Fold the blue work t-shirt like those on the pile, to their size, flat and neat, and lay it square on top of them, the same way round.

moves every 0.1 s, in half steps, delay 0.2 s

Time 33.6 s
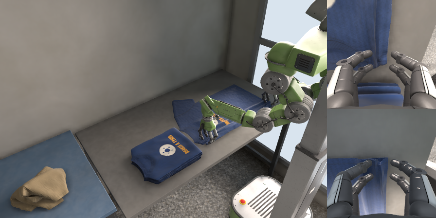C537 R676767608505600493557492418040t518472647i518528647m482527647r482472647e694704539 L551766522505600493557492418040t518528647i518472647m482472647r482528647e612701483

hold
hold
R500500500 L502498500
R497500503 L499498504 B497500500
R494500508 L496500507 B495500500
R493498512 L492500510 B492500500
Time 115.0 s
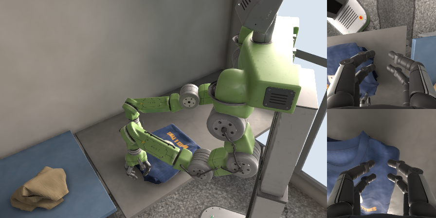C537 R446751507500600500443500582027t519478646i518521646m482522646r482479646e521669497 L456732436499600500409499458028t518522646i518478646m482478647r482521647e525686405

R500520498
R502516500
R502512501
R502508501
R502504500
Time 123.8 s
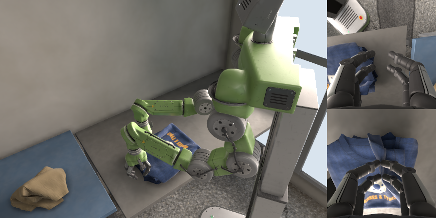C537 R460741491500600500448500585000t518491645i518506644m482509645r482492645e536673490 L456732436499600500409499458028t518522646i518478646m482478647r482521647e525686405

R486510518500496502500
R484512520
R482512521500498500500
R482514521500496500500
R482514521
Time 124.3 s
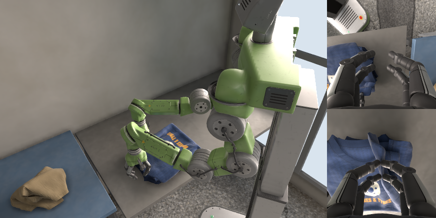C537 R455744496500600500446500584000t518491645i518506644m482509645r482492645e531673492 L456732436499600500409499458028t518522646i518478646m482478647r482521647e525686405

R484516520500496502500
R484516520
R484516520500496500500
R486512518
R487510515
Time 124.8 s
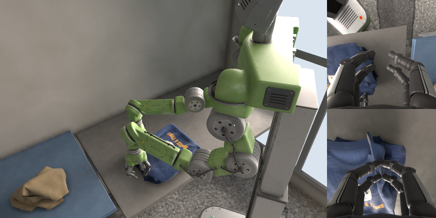C537 R450748501500600500444500583000t518491645i518506644m482509645r482492645e525671494 L456732436499600500409499458028t518522646i518478646m482478647r482521647e525686405

R487510515
R489510515
R493508512
R497504505
Ri500486493
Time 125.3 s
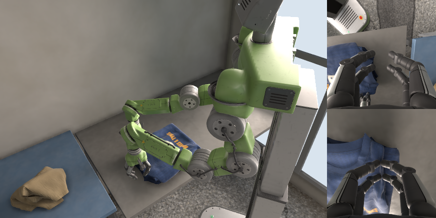C537 R446752505501600500443500582000t518491645i518506644m482509645r482492645e520670496 L456732436499600500409499458028t518522646i518478646m482478647r482521647e525686405

hold
hold
hold
R499500504
R496500509
R496500509
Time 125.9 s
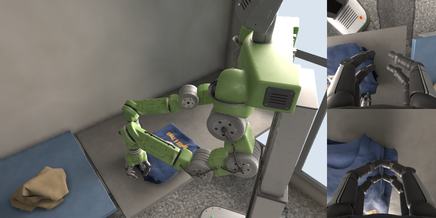C537 R445752505500600500443500582000t518491645i518506644m482509645r482492645e520670496 L456732436499600500409499458028t518522646i518478646m482478647r482521647e525686405

R498500509
R497498507
R499496506
R501498506t500507497i500491496m500489495r500510495
R499496506t500500499i500501500m500498499r500501499
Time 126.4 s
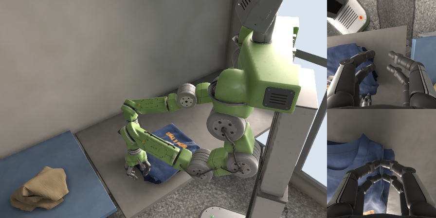C537 R444752507500600500443500582000t518491645i518506644m482509645r482492645e518668497 L456732436499600500409499458028t518522646i518478646m482478647r482521647e525686405

R497496507t500491501i500511502m500509501r500490501
R497498507t500495501i500509503m500506502r500493502
R499500506t500491501i500512502m500511502r500488502
R499498504t500497501i500505501m500505501r500495501
R499496504t500494500i500506500m500506500r500494500
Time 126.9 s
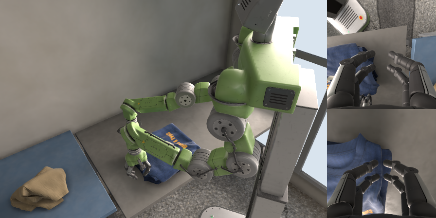C537 R443752509500600500443500582014t518485646i518514646m482515646r482485646e516668498 L456732436499600500409499458028t518522646i518478646m482478647r482521647e525686405

R499496504
R503484505
R503468503500502502500
R505460503500506500500
R505458505500506500500 L504498499500502500500
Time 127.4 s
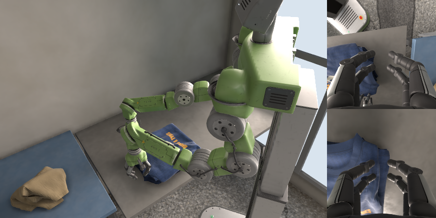C537 R442750510500600500443500582027t518478646i518521647m482521647r482478647e517667499 L456732436499600500409499458028t518522646i518478646m482478647r482521647e525686405

R506460507500510500500 L509498502500508500500
R508462506500516500500 L512500507500514500500
R510462508500522500500 L517500510500518500500
R511462510500524500500 L519500512500520500500
R513464511500524500500 L519500512498522500500
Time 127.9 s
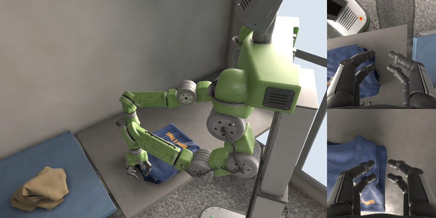C537 R443740512499600500452500588028t518478646i518522647m482522647r482478647e519665499 L457732437500600500407500464028t518522646i518478646m482478647r482521647e526686405

R515464511500524498500 L522500513498526500500
R517464512500524498500 L522502513500528500500
R517466512500526500500 L524502515502528500500
R517468512500526500500 L525502517500530500500
R517470512500528500500 L525502517500532500500
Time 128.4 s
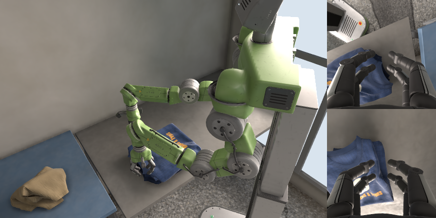C537 R446731515500600500472500596028t518478646i518522647m482522647r482478647e523664500 L462732440499600500401499485028t518522646i518478646m482478647r482521647e529688405

R517474512500528500500 L525504517500532500500
R517478512500528500500 L526506516500532500500
R515482511500528498500 L526506516500534500500
R514484509500528498500 L525506517500534498500
R514486507500526500500 L525506517500534500500
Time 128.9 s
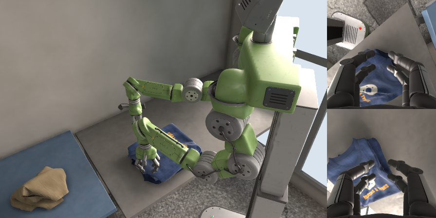C537 R450724518499600500497500600028t518478646i518522647m482522647r482478647e526664501 L468734445499600500401499514028t518522646i518478646m482478647r482521647e532689404

R514488507500526500500e504500501 L525508517500534500500e506516501
R514488507500528500500 L526510516500534500500
R514488505500528500500 L522510515500534500500
R512488505500526500500 L522512515500532500500
R510490506500524500500 L522516515500532500500
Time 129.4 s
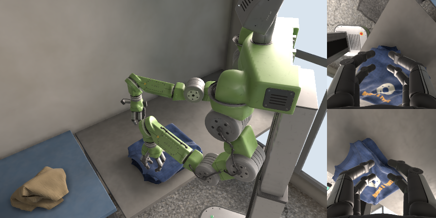C537 R453721520499600500521500598028t518478646i518522647m482522647r482478647e528664502 L474736450499600499410500543028t518522646i518478646m482478647r482521647e534692404

R510492506500522500500 L522518515500532500500
R509494504500522500500 L520520514500530500500
R509494504500522500500 L517520512502526500500
R509494504500520500500 L517518510502526500500
R509496502500518500500 L517518510500524500500
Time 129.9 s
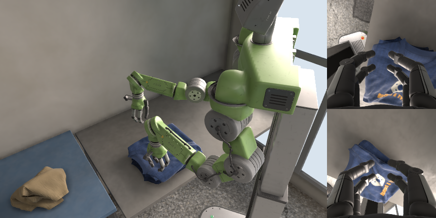C537 R455719522499600500542500591028t518478646i518522647m482522647r482478647e530665502 L479741454499600499426500567028t518522646i518478646m482478647r482521647e536695404

R509498502500518498500 L514518509500522500500
R507498503500516498500 L512516509500520500500
R505498503500512500500 L512514507500516500500
R504500501500508500500 L507506504500510500500
hold
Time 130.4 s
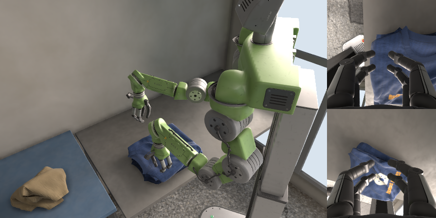C537 R456719523500600500556500583028t518478646i518522647m482522647r482478647e530665502 L482745456499600500441500581028t518522646i518478646m482478647r482521647e537697403

L502498500
hold
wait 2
L507502503
L514506505
L518508508
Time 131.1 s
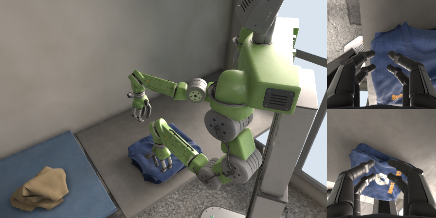C537 R456719523500600500558500582028t518478646i518522647m482522647r482478647e531665503 L483746457500600500443500582028t518522646i518478646m482478647r482521647e537697403

L519510510
L519514510
L518516508
L514518507
L510520506
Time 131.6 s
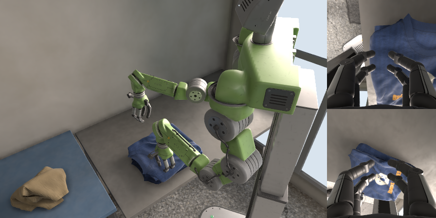C537 R457719523500600500558500582028t518478646i518522647m482522647r482478647e531665503 L487749459499600499443500582028t518522646i518478646m482478647r482521647e538698402

L509522502
L508522500
L506518501
L504516501
hold
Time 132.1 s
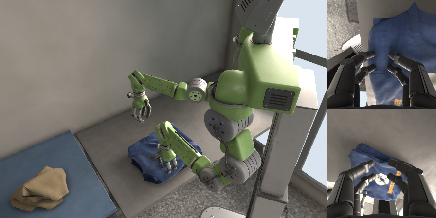C537 R456719523500600500558500582028t518478646i518522647m482522647r482478647e530665503 L489755460499600499443500582028t518522646i518478646m482478647r482521647e539699402

L502504500t500500501r500501500
R502498500
Lr500502501
hold
Lt500499500i500501500m500502500r500501501
Lt500495498i500507498m500508497r500494498
L502504500t500489496i500515495m500516494r500486495
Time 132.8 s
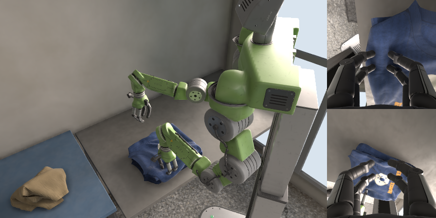C537 R457719523500600500558500582028t518478646i518522647m482522647r482478647e530665503 L489756461499600500443500582026t518521647i518478646m482478647r482520646e539699402

L500504500t500483494i500524491m500524490r500477491
L500502500t500483493i500524489m500524489r500476489
L500500502t500487495m500518492r500482492
Lt500487495i500517492m500519492r500481492
L500500500t500487494i500518491m500519491r500480491
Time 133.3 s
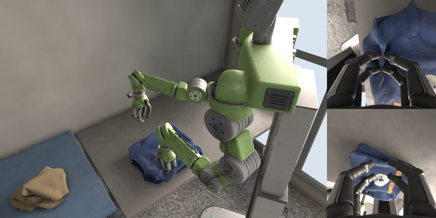C537 R457719523500600500558500582028t518478646i518522647m482522647r482478647e531665503 L489756461499600500443500582001t518510643i518492642m482492642r482509642e539700402

L500500500t500486494i500519491m500520490r500479490
L500500502i500520490m500521489
L500500502r500479489
Lt500485493i500521490m500522489
L499502502r500478489
hold
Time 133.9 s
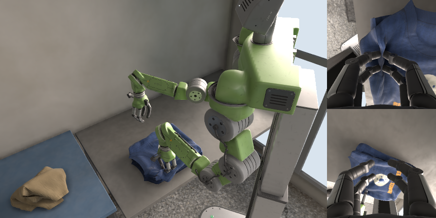C537 R457719523500600500558500582028t518478646i518522647m482522647r482478647e530665503 L489756462500600500443500582001t518509644i518492643m482492643r482508644e538699403

Li500522488
L500500500t500484492i500522489m500523488
hold
Lr500477488
L500500500i500523488
L500494502
L499488504
L497484505
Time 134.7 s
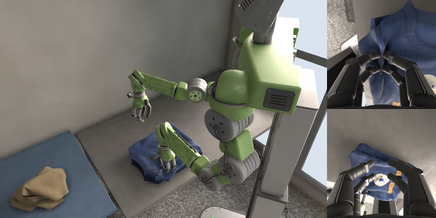C537 R457719523500600500558500582028t518478646i518522647m482522647r482478647e530665503 L488756462500600500443500582001t518509645i518492644m482492644r482508644e538699403

L496482507
L496480509
L494480510
L493482512
L493484512
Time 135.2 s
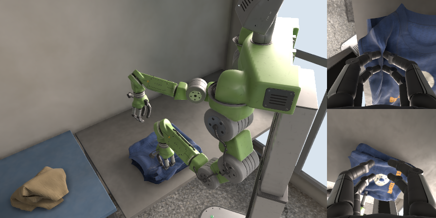C537 R456719523500600500558500582028t518478646i518522647m482522647r482478647e531665503 L487751464499600500443500582001t518509645i518492644m482492644r482508644e536698405

L495486512
L496490507
hold
hold
L502498500
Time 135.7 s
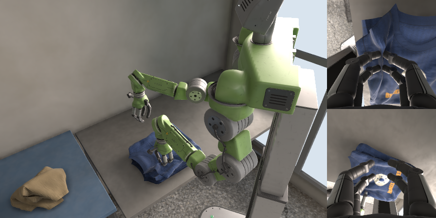C537 R456719523500600500558500582028t518478646i518522647m482522647r482478647e531665503 L485749467500600499443500582001t518509645i518492644m482492644r482508644e534697408

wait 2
L500496502
L497492505
L496488509
L496486509
L495486512
L493484514
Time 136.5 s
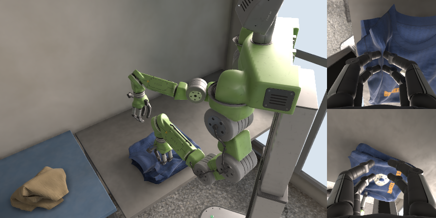C537 R456719523500600500558500582028t518478646i518522647m482522647r482478647e531665502 L484747468499600500443500582001t518509645i518492644m482492644r482508644e533696410

L492482516
L492482516
L492484516
L492486516
L491488514
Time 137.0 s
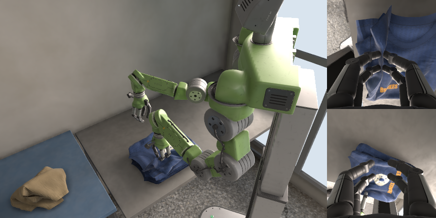C537 R456719523500600500558500582028t518478646i518522647m482522647r482478647e531665502 L482743472500600500443500582001t518509645i518492644m482492644r482508644e529694414

L492488516
L495490514
L495490512
L497494507
hold
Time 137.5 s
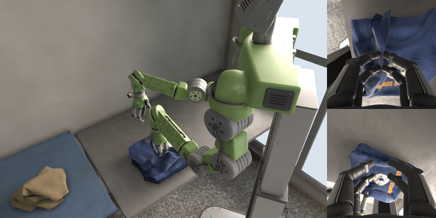C537 R456719523500600500558500582028t518478646i518522647m482522647r482478647e531665502 L479740476500600499443500582001t518509645i518492644m482492644r482508644e527693418

hold
hold
L500498500
hold
L500500502
L497502505
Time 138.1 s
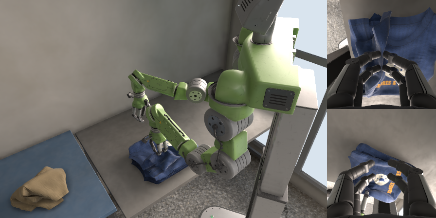C537 R457719523500600500558500582028t518478646i518522647m482522647r482478647e531665502 L479740477499600500443500582001t518509645i518492644m482492644r482508644e526692418

L496504507
L497506505
L502510500
L504512493
L507514488
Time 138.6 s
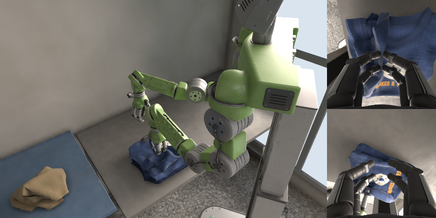C537 R456719523500600500558500582028t518478646i518522647m482522647r482478647e531665502 L478742479500600499443500582001t518509645i518492644m482492644r482508644e525693419

L510516483
L512516481
L512514481
L512512481
L514512480
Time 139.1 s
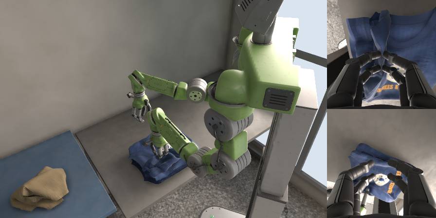C537 R457719523500600500558500582028t518478646i518522647m482522647r482478647e531665502 L480746475499600500443500582001t518509645i518492644m482492644r482508644e528695415

L514512480
L514510480
L513508478
L515508478
L513508478
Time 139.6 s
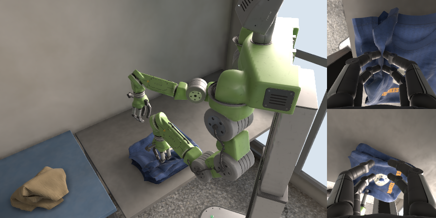C537 R457719523500600500558500582028t518478646i518522647m482522647r482478647e531665503 L483749470500600500443500582001t518509645i518492644m482492644r482508644e532696411

L514508480
L512506481
L512506483
L512506483
L512506483
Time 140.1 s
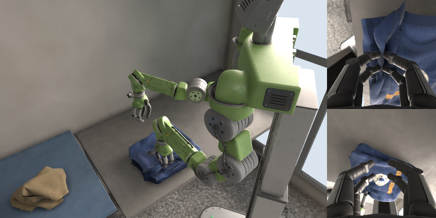C537 R457719523500600500558500582028t518478646i518522647m482522647r482478647e531665503 L486751465499600500443500582001t518509645i518492644m482492644r482508644e535698406

L511504485
L509502488
L508502490
hold
hold
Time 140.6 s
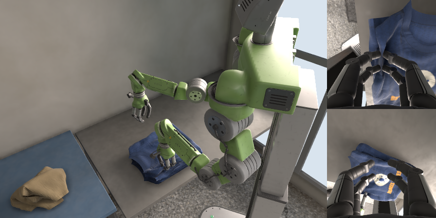C537 R457719523500600500558500582028t518478646i518522647m482522647r482478647e531665503 L488752462499600500443500582001t518509645i518492644m482492644r482508644e538698403

hold
hold
hold
L501500498
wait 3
L501500498t500485493i500521490m500521489r500479489
L503500495t500493497i500511496m500511495r500488495
Lt500504501i500497501m500497501r500503501
L505498495t500506501i500493502m500493502r500507502
L505498495t500510501i500487502m500488502r500512502
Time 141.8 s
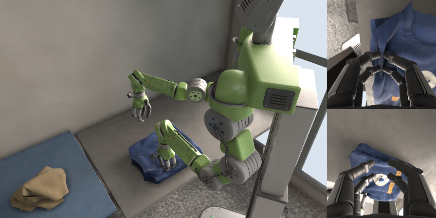C537 R456719523500600500558500582028t518478646i518522647m482522647r482478647e531665503 L489752461500600500443500582002t518510645i518492644m482492644r482509645e538698402

L505500495t500505501i500492502m500493502r500509502
L503500495t500506501i500493501m500493501r500508501
L503500495t500503500i500497500m500497500r500503500
L505498495t500503500i500497500m500496500r500503500
Lm500498500r500501500
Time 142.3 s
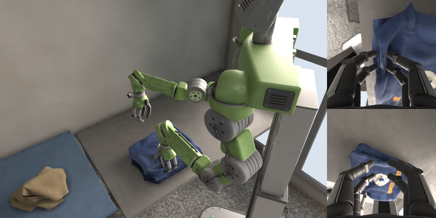C537 R457719523500600500558500582028t518478646i518522647m482522647r482478647e531665502 L489752460500600500443500582023t518520647i518480647m482481647r482520647e539698401

L503496497
L501494498
L501486498
L504476499
L504466499
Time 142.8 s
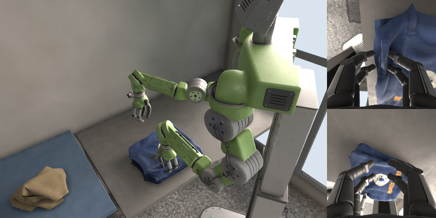C537 R457719523500600500558500582028t518478646i518522647m482522647r482478647e531665502 L490751459500600500443500582027t518522647i518478647m482478647r482522647e539698401

L502462500
L502460500
L504460499
L504464499
L504472499
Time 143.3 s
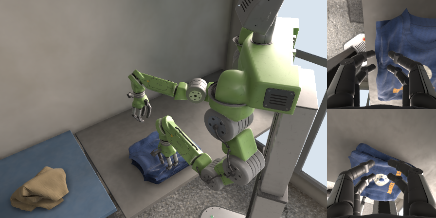C537 R457719523500600500558500582028t518478646i518522647m482522647r482478647e530665503 L490742459499600500443500582027t518522647i518478647m482478647r482522647e539695402

L502484501
hold
L502498500
hold
L502498500500498500500
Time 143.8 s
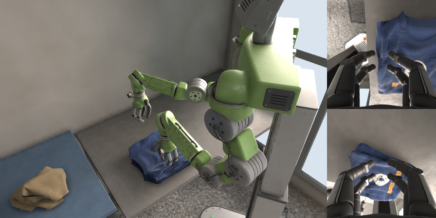C537 R456719523500600500558500582028t518478646i518522647m482522647r482478647e530665503 L490737460499600500443500582027t518522647i518478647m482478647r482522647e539693402

L502498500500492500500
L504494501500486500500
L505492503500480500500
L505490505500476500500
L505490505500474500500
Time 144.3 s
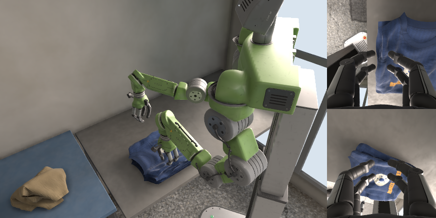C537 R457719523500600500558500582028t518478646i518522647m482522647r482478647e531665503 L491737460500600499436500577027t518522647i518478647m482478647r482522647e538692402

L505490505500472500500
L506488507500470500500
L506486507500468500500
L505486505500466500500
L503486505502464501500
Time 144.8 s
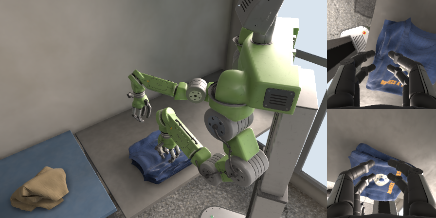C537 R456719523500600500558500582028t518478646i518522647m482522647r482478647e530665503 L492734462500600499418500557027t518522647i518478647m482478647r482522647e538690403

L506486507502464501500
L506486507500462500500
L506486509500462500500
L506486509500462500500
L506486507500462500500
